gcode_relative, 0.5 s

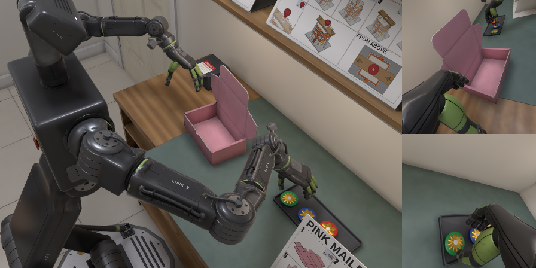R 556 -343 871, 0 1 -100, 81 -59 0, 55, tips 15 11 124, 22 81 125, 4 82 125, -13 83 121, -27 85 109. L 457 177 954, -18 -17 -97, -69 72 0, 96, tips 15 11 123, 21 -104 124, 4 -105 126, -13 -106 122, -28 -104 103. Base. Camera -70 -857 1893, 35 60 -72, 86 -51 -1

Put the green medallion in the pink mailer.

T1 G91 G1 X0.0 Y0.0 Z0.0 A0.0 B0.0 C0.0 S96.0
T1 M100 (thumb) -0.1 -24.2 -1.0
T1 M100 (index) 1.7 21.0 0.1
T1 M100 (middle) 2.1 23.6 0.3
T1 M100 (ring) 3.1 -42.7 -52.0
T1 M100 (little) 6.9 -46.8 -41.1
